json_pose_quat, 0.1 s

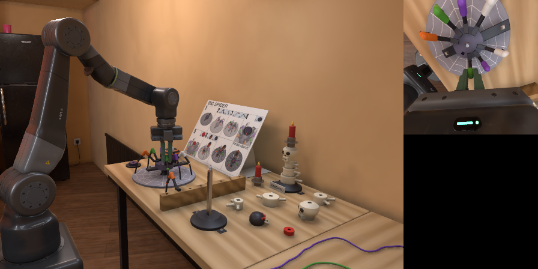R 520 55 93, 0 -1 -100, 95 -32 1, 12. Base. Camera 20 -908 427, 55 81 -22, 83 -56 2
{"arm": {"position": [0.520, 0.055, 0.093], "rotation": [0.004, 0.814, 0.581, -0.001], "gripper": 0.012}, "base": [0.000, 0.000, 0.000]}

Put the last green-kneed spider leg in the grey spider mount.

{"arm": {"position": [0.519, 0.055, 0.093], "rotation": [0.005, 0.814, 0.581, -0.002], "gripper": 0.024}}
